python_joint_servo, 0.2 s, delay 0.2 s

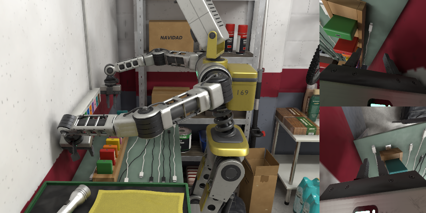R joints 90 38 -106 55 104 -76 -79, 569 -317 119, -1 9 -100, -100 -5 0, 24. L joints 76 41 -85 58 116 -72 -78, 564 223 122, 2 -55 -83, 100 4 -1, 64. Torso joints 464. Base. Camera 195 1208 703, 6 -93 -35, -100 -6 0
right.servo_j([1.562, 0.670, -1.846, 0.958, 1.823, -1.323, -1.370])
right.gripper.move(0.024)
left.servo_j([1.331, 0.710, -1.481, 1.004, 2.033, -1.262, -1.370])
left.gripper.move(0.064)
torso.move(0.464)
base.move(0.000, 0.000, 0.000)

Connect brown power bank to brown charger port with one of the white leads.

right.servo_j([1.465, 0.614, -1.839, 0.906, 1.801, -1.237, -1.368])
left.servo_j([1.253, 0.634, -1.494, 0.913, 2.029, -1.190, -1.432])
